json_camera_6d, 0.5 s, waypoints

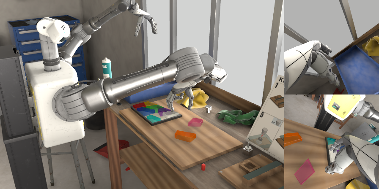R 179 62 1386, 5 92 40, -100 3 5, 63, tips 12 12 134, 26 90 136, 7 90 135, -11 43 72. L 22 -358 1744, 4 92 39, -90 20 -39, 104, tips 9 10 133, 25 -112 135, 6 -113 135, -11 -113 131. Camera 688, -4 -92 -39
{"right": {"position": [0.179, 0.062, 1.386], "rotation": [-0.037, 0.399, -0.916, -0.998, 0.027, 0.052], "gripper": 0.063, "thumb": [0.012, 0.012, 0.134], "index": [0.026, 0.090, 0.136], "middle": [0.007, 0.090, 0.135], "ring": [-0.011, 0.043, 0.072]}, "left": {"position": [0.022, -0.358, 1.744], "rotation": [0.443, 0.336, -0.831, -0.896, 0.204, -0.395], "gripper": 0.104, "thumb": [0.009, 0.010, 0.133], "index": [0.025, -0.112, 0.135], "middle": [0.006, -0.113, 0.135], "ring": [-0.011, -0.113, 0.131]}}

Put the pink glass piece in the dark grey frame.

{"right": {"position": [0.241, 0.090, 1.340], "rotation": [-0.416, 0.372, -0.830, -0.908, -0.121, 0.401], "gripper": 0.062, "thumb": [0.012, 0.012, 0.134], "index": [0.026, 0.091, 0.136], "middle": [0.007, 0.090, 0.136], "ring": [-0.011, 0.043, 0.071]}, "left": {"position": [0.022, -0.358, 1.743], "rotation": [0.443, 0.338, -0.831, -0.896, 0.205, -0.395], "gripper": 0.104, "thumb": [0.009, 0.010, 0.133], "index": [0.025, -0.112, 0.135], "middle": [0.006, -0.113, 0.135], "ring": [-0.011, -0.113, 0.131]}}
